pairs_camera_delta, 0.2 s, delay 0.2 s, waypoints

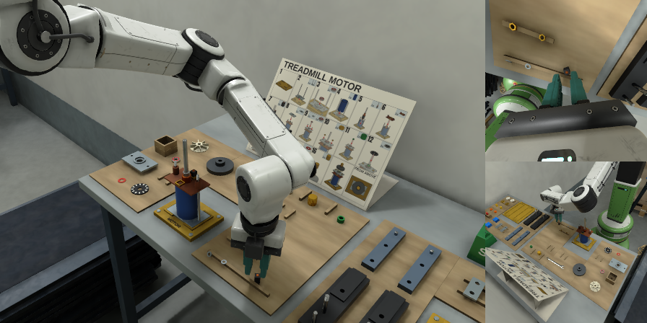R 28 213 843, -2 80 60, 97 16 -18, 20. Base. Camera 686, 3 -84 -55

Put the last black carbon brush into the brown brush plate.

position x=+2 y=+3 z=-1 rotation rx=-0.1 ry=+0.8 rz=+0.3 | base forward=+0 left=+0 turn_left=+0.0
